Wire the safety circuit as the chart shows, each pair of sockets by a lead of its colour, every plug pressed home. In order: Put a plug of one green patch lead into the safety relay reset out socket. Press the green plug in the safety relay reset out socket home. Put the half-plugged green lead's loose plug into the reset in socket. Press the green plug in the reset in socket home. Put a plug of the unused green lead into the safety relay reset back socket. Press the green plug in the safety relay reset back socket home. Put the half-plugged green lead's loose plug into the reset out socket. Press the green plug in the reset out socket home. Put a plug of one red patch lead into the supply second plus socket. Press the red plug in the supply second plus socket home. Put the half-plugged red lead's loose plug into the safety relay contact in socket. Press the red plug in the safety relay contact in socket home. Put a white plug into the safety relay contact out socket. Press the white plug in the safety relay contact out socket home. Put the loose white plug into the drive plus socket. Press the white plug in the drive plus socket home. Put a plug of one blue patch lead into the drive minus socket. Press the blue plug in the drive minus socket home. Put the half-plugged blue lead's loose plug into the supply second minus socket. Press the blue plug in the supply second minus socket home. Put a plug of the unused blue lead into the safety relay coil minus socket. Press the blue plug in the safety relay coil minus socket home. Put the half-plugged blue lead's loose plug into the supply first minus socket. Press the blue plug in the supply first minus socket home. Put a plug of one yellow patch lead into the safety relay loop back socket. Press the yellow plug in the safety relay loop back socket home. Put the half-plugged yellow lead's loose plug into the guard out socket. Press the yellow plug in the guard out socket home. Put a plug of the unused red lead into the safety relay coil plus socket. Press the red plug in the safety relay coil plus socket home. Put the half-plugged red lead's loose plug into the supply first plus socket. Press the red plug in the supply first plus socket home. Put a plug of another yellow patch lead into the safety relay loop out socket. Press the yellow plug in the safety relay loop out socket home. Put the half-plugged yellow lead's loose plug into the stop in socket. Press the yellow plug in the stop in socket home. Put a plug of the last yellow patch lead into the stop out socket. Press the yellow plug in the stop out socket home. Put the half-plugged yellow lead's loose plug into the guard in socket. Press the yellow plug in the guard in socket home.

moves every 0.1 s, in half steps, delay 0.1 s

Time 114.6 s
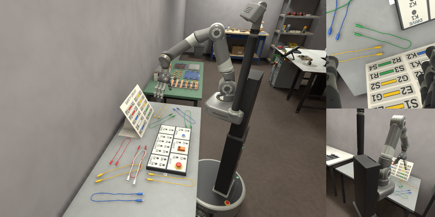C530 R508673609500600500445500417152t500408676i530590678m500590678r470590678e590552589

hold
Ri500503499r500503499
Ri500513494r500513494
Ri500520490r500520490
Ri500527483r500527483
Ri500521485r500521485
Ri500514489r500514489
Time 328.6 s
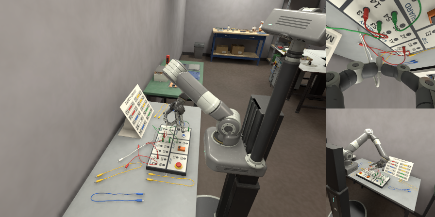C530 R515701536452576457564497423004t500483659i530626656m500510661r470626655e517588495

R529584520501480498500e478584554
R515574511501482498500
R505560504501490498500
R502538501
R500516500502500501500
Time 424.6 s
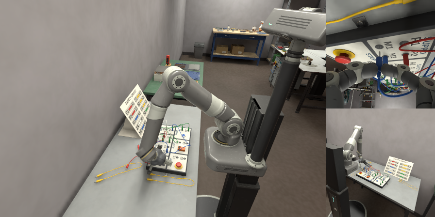C530 R505724472533577555414499552004t500483659i530616664m500510661r470624658e516580453

R503506499499500502500
R503510499
R500512500
R500512500
R500510500
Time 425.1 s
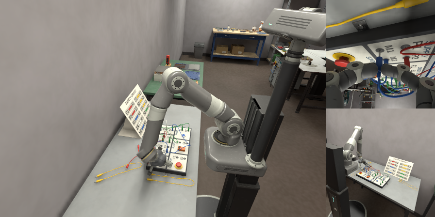C530 R506727472532577555414499552004t500483659i530617664m500510661r470624658e515581452

R500508500
R500508500
hold
hold
R500504500
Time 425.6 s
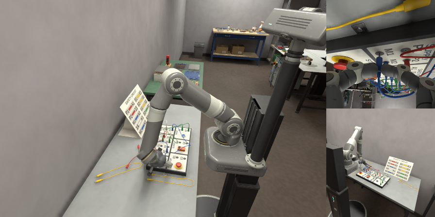C530 R506728472532577555414499552004t500483658i530617664m500510661r470624658e514582452

hold
hold
R500506500
R502508501
hold
hold
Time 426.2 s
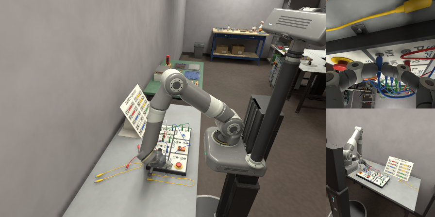C530 R506729472532577555414499552004t500483659i530617664m500510661r470624658e513583452

Rt500509495i500506495m500485491r500502498
Rt500503498i500502498m500495497r500501499
Rt500499500i500499501m500501500r500501500
Rt500498500m500502500
Rt500496500m500504500
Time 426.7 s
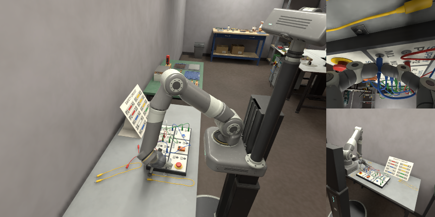C530 R506729472532577555414499552005t500483658i530618663m500511661r470623658e513583452

Rt500495500m500505500
Ri500503497m500507500
Rt500498500i500506495
Ri500507494
hold
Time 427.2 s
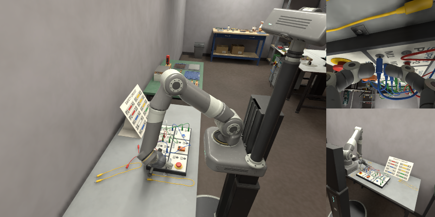C530 R506729472532577555414499552017t500478658i530621660m500518661r470624658e513583452

R500500500497500501500t500501500i500502498m500500499
R501494503487500508500r500501499
R503490505476500515500i500501499
R504488508471500518500i500503497
R504488506469500517500
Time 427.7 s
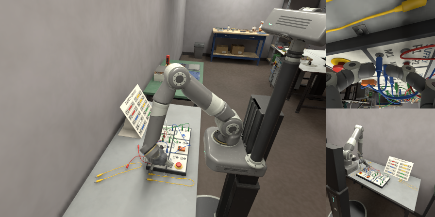C530 R506728472526585545414499552017t500479658i530622660m500519660r470623658e517578457

R503490503466500518500
R503492505466502518500i500504496r500502498
R504490508468502519500
R502492507471500518500
R501496503482500511500
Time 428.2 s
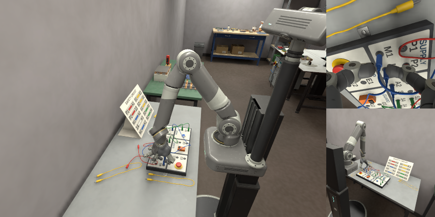C530 R506726473510598517415499552017t500479658i530622659m500519660r470623659e531566472

hold
hold
hold
hold
Rt500505500i500503498m500495500r500502498
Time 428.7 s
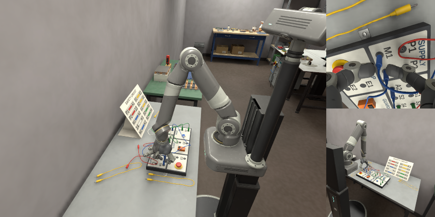C530 R506725473507599512415500552017t500479658i530622659m500519660r470623659e534564476

hold
Rt500505500m500495500
Rt500504500m500495500
Rt500504500m500495500
Rt500504500m500495500
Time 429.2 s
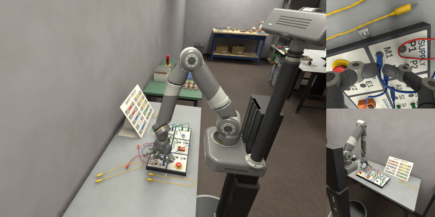C530 R506725473507599512415500552004t500485658i530624657m500512660r470622659e534564477

Rt500504499m500495500
Rt500508495i500497503m500487492r500501499
Rt500517488i500493506m500474481r500497502
R500500500t500519486i500493506m500470477r500494505
R500504500t500519486i500492506r500494505
R500510500t500520486i500492506m500469476r500496503
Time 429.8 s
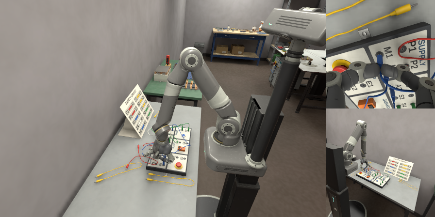C530 R506725473507599512415500552000t500487658i530619662m500510660r470616664e534564477

R501518498499500497500i500492506r500497502
R499524497t500521485i500492505m500468475r500497502
R500528500500500500500i500492505m500467475r500497502
R499530502i500493504m500466474r500496503
R499530502t500522485i500493504m500466473
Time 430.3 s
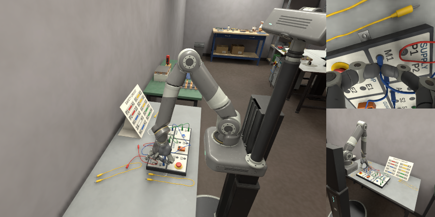C530 R506728472507599512415500552001t500487658i530607670m500511660r470611668e532566476

hold
Ri500495503m500465474r500500499
hold
Ri500497501m500464473r500501499
hold
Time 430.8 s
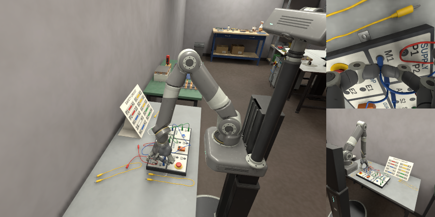C530 R506728472507599512415500552002t500486656i530599675m500511659r470605672e531566476

hold
R501514503t500521488i500502499m500467477r500503498
R502502501t500509494i500513493m500483489r500514490
R502500501t500495500i500523486m500503498r500518486
R502496501t500490502i500523484m500511501r500518486e504498508
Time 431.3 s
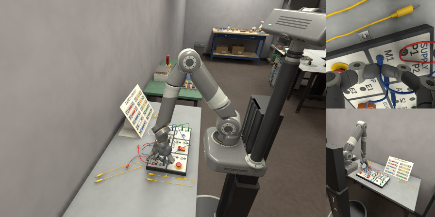C530 R506728472507599512415500552001t500486657i530605671m500510659r470609669e532566476

R502466501t500489502i500514490m500513501e533478515
R499436508499504502500i500506495m500510502
R500434544497512503500t500497500i500504496m500504501
R499450580494520504500m500500501r500505496
R494466599492526506500m500499500
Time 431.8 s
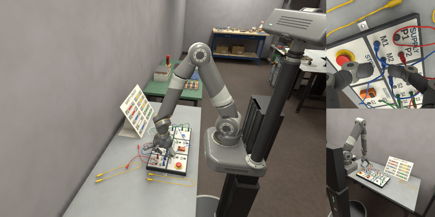C530 R507716479506599510418499557023t500476658i530624658m500522660r470621660e544559480

R494478606494526506500r500503498
R496484606496524507500
R498488607496524507500
R497492609496526507500e528508554
R497494609497526508500
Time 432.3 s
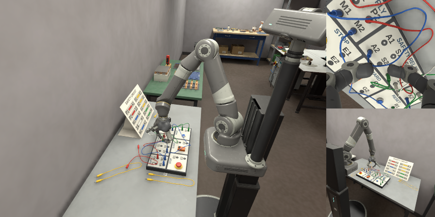C530 R505710508501600503434498575022t500476658i530625657m500522660r470624658e555557493

R498496607497524508500
R497496604497524508500
R496498606499524510500
R497500609499524510500
R498502607499524508500e518526553
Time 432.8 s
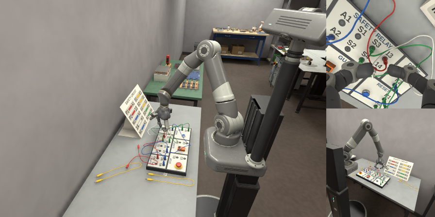C530 R504709538493600500454497589022t500476658i530625657m500522660r470624658e561562507

R496502606499524508500
R496504606501526509500
R496504606501526509500
R497506604501524511500
R498508605501524511500
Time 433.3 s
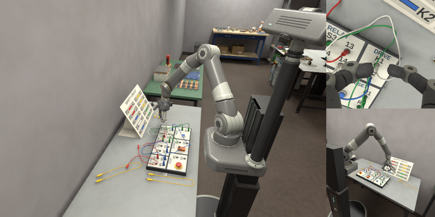C530 R502710571485599502480495598022t500476658i530625657m500522660r470624658e566572524

R498508605503524509500
R495510604503524509500e507542542
R495514604503524509500e506548544
R496516606503524509500e502552543
R497518604506524508500e499554540
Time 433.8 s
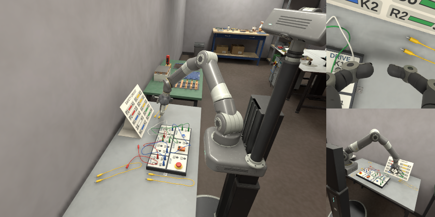C530 R501714601478597507504494600022t500476658i530625657m500522660r470624658e567586537

R495520602506524508500e496556537
R495526602505524510500
R496532600505524510500
R497540590506524508500
R496544575506522506500
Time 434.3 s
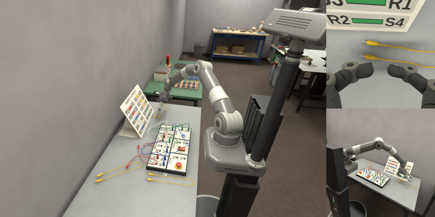C530 R500722629473595515527492596022t500476658i530625657m500522660r470624658e564605547

R497546547506516506500
R496542526505512504500
R497524509
R496506501504502501500
hold
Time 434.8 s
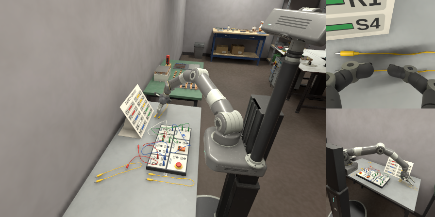C530 R500730637472594520536491593022t500476658i530625657m500522660r470624658e562614550

hold
R497522501
R496542501
R496548501
R497538501
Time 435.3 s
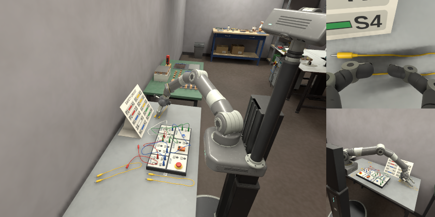C530 R499736637472594521537490593022t500476658i530625657m500522660r470624658e561617550

R498526499
R501514498
R508506496
R518500491
R534500486
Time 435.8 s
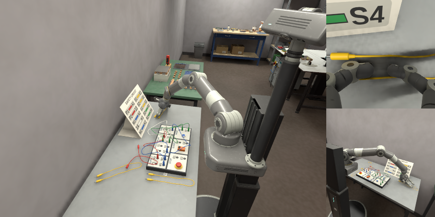C530 R501741636472594521537490593022t500476658i530625657m500522660r470624658e562620551

R546500482
R556500477
R566500474
R566500474
R556498479
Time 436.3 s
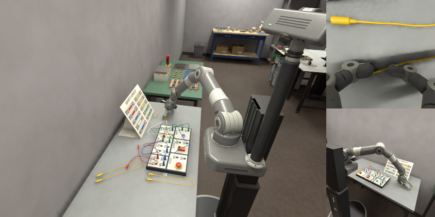C530 R515741631472593522537490592022t500476658i530625657m500522660r470624658e570612551

R529484489e533478496
R505470497499498502500e521480494
R500472500503490505500e532490500
R498484499504482512500e557504506
R504490499505476516500e576520513
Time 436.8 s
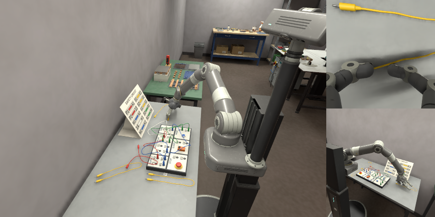C530 R520736628468592522532489594022t500476658i530625657m500522660r470624658e580606551

R504488499506474519500e589530513
R504486499506472521500
R504488499504472520500
R504488501503472522500
R503488499503472522500
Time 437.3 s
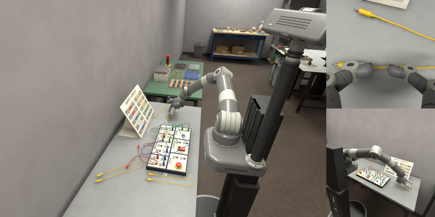C530 R521732628448584515509488599022t500476658i530625657m500522660r470624658e602614553

R504488499501472522500
R504488499501472522500
R503490499499472523500
R503490497499472523500
R506492496497474520500
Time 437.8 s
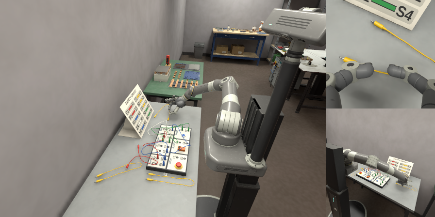C530 R521729627430571499484486598022t500476658i530625657m500522660r470623658e615631554

R506494496496478518500
R501500496497482514500
R501506498499486510500
hold
R498500499499498502500
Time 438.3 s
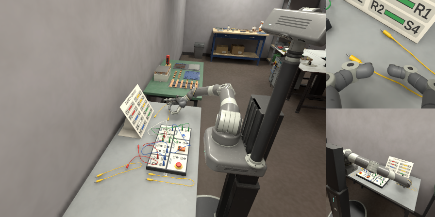C530 R522728626422561484469485594022t500476658i530625657m500522660r470623658e613645555

hold
hold
R500494500509496492500
R499486497519492487500
R496482492527488484500
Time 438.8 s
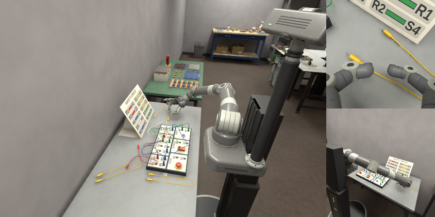C530 R522727626425564485466481592022t500476658i530625657m500522660r470623658e613643555

R497482491527486482500
R497482489528486480500
R496486486528484480500e501440490
R495486484526484479500
R495490484526484479500
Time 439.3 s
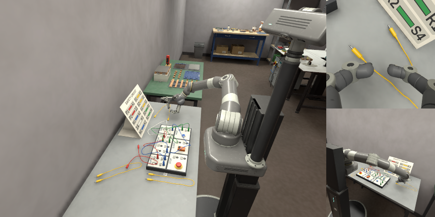C530 R521723623439579495449466579022t500476658i530625657m500522660r470623658e614627554

R494494481524482479500
R494496479523482476500
R494498481523482476500
R494504481523480476500
R496508482521480475500
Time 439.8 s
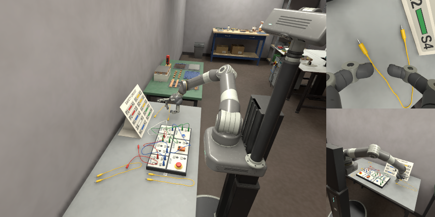C530 R520723618457590506429462559022t500476658i530625657m500522660r470623658e607610551

R495508484521480475500
R494510485519480475500
R496512488519480475500
R495514490517480474500
R495514490516480472500
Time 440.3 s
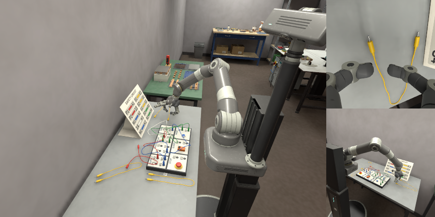C530 R519726615476596517412471537022t500476658i530625657m500522660r470623658e592599548

R496516492515482473500
R496516494514482477500
R499512497511486480500
R500506500507490485500e466500495
R500504500503496491500
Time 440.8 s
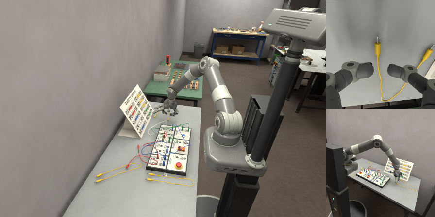C530 R519730613493596526403488519022t500476658i530625657m500522660r470623658e574595544

hold
R500500500500500500500
hold
R501502498
R499518497504500499500
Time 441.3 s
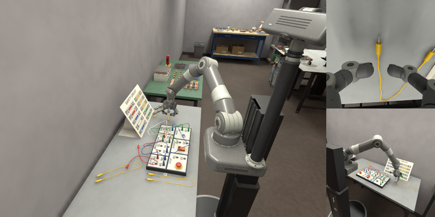C530 R519730613495596527402490518022t500476658i530625657m500522660r470623658e572595544

R497534497506500500500
R494538498507500498500
R498534499509500499500
R499528497509500499500
R501522498507500498500
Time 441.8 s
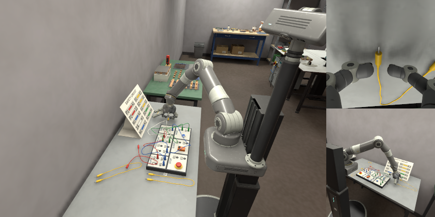C530 R518739613496594533402490517022t500476658i530625657m500522660r470623658e565598544

R500516500504500499500
R500510500
hold
hold
Rt500504501m500495500
hold
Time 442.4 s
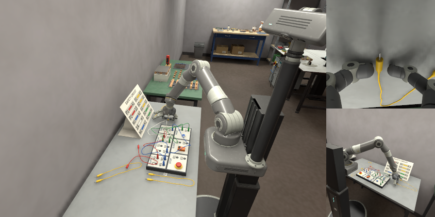C530 R518741613497593535402490517021t500477657i530625657m500521660r470623658e560599543

Rm500495500
Rt500503501m500495500
Rm500495500
Rt500503501m500495500
Rt500503501m500495500
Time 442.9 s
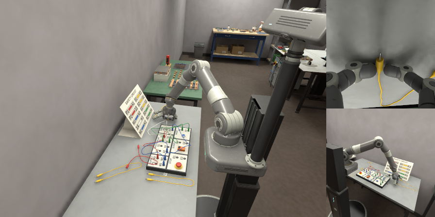C530 R518741613497593535402490517009t500482657i530625657m500514660r470623658e560599543

Rt500499501m500499500
Rt500501499i500498502m500495497r500499500
Rt500503499i500496504m500494497r500499501
R500500500t500503499i500495504r500499501
R498494499
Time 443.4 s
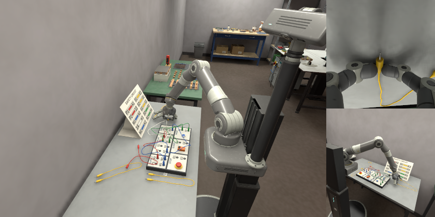C530 R518741613497593535402490517005t500483657i530624658m500511660r470620661e560599543

R498482499e513488498
R500466500t500504498i500498502m500494497r500499500
R502458501i500496503r500498502
R501456498i500494505m500493496r500497502
R501466498t500505498i500494504m500492496r500494505
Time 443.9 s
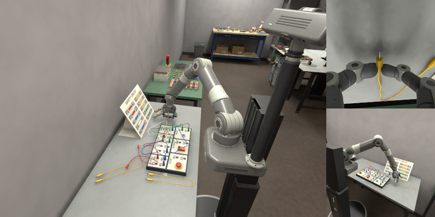C530 R518735613496593536402490517005t500483658i530618662m500511660r470620661e563595541

R500484500t500506497i500495504m500491495
Ri500495503m500490495r500494504
Rt500507496i500495503r500498502
Rm500489494r500498501
Rt500508496i500497502m500488493r500496502
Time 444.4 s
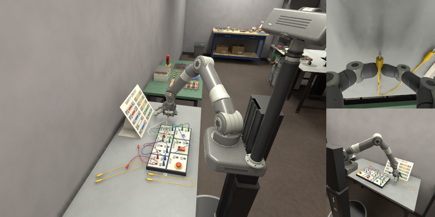C530 R518731613496593535402490517005t500483658i530609669m500511660r470613667e565592540

R499500502500506500500i500497502m500487493r500497502
R497498503500518500500t500509495i500496502m500486492r500495503
R495498503500528500500i500496502r500494504
R495502503500534500500t500510494i500497502m500485491r500495503
R496506505500538500500m500484490r500496502
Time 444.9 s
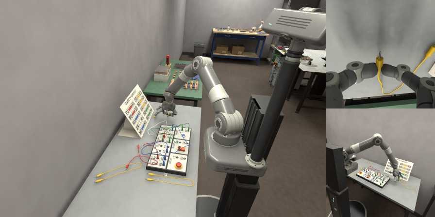C530 R518730614501593536405490529004t500483658i530604672m500511661r470607670e562593540

R496506505501538498500t500511494i500501500m500483490r500499500
R494506504501536498500i500502499
R494506504500536500500t500512493i500503498m500482489r500502499e478522503
R496506505500538500500m500481488r500503498
R499508504500536500500i500503498r500503498
